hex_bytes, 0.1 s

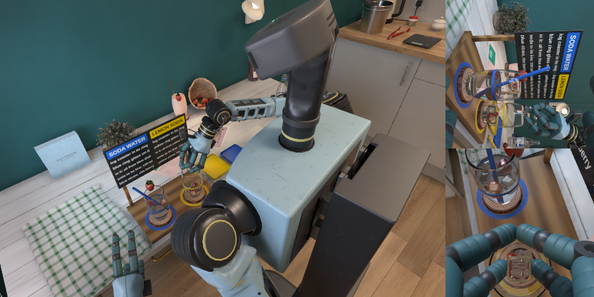R -150 646 661, -54 80 -27, -45 0 89, 0, tips 18 -9 128, 19 4 126, -19 16 131, -19 -17 131. L -271 657 353, -29 7 96, 3 -100 8, 112, tips 19 66 131, 19 -66 131, -19 -66 131, -19 66 131. Base. Camera 823, -3 65 76, 100 4 0

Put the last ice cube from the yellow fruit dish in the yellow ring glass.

800800800800800800FE88007B382380086C82E800872838800794830800800800800800800000800800800800800800800800800800800800800800800
